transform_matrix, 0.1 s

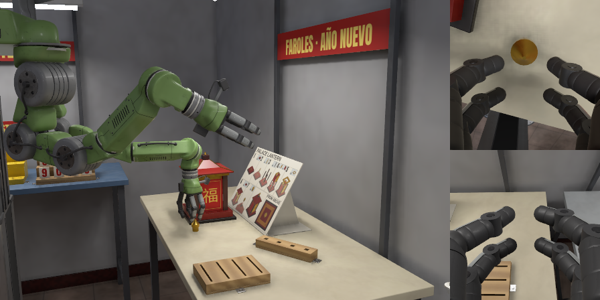R 548 -448 435, 87 0 -50, 0 -100 0, 18, tips 18 -17 147, 18 17 146, -18 17 146, -18 -17 147. L 541 100 66, 0 0 -100, 31 -95 0, 40, tips 18 28 146, 18 -28 147, -18 -28 147, -18 28 147. Base. Camera 136 -1402 576, 34 93 -17, 94 -34 -2
right matrix: 0.501 0.001 0.866 0.548 0.000 -1.000 0.002 -0.448 0.866 -0.001 -0.501 0.435; gripper: 0.018; thumb: 0.018 -0.017 0.147; index: 0.018 0.017 0.146; middle: -0.018 0.017 0.146; ring: -0.018 -0.017 0.147
left matrix: 0.950 0.312 -0.005 0.541 0.312 -0.950 -0.001 0.100 -0.005 0.000 -1.000 0.066; gripper: 0.040; thumb: 0.018 0.028 0.146; index: 0.018 -0.028 0.147; middle: -0.018 -0.028 0.147; ring: -0.018 0.028 0.147
base: 0.000 0.000 0.000

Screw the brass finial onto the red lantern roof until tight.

right matrix: 0.500 0.002 0.866 0.547 0.001 -1.000 0.001 -0.448 0.866 0.001 -0.500 0.435
left matrix: 0.950 0.311 -0.003 0.541 0.311 -0.950 -0.001 0.100 -0.003 0.000 -1.000 0.063; gripper: 0.041; thumb: 0.018 0.029 0.146
